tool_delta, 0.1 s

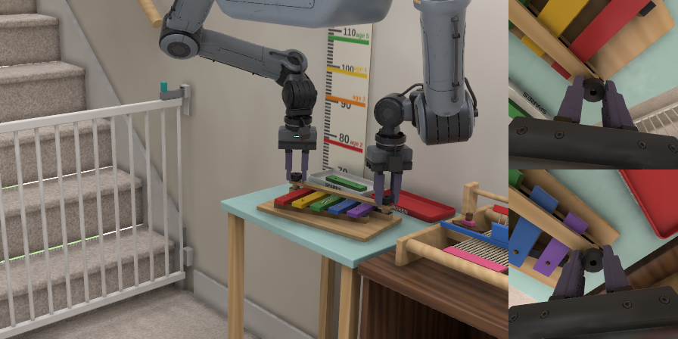R 313 555 1560, 0 100 0, 99 0 16, 28. L 114 555 1726, 0 100 0, -100 0 6, 28. Base. Camera 622, 0 30 95, 100 -1 0

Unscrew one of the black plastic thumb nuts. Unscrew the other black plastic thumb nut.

R499500500500500501510 L500500500500500500515 B500500500
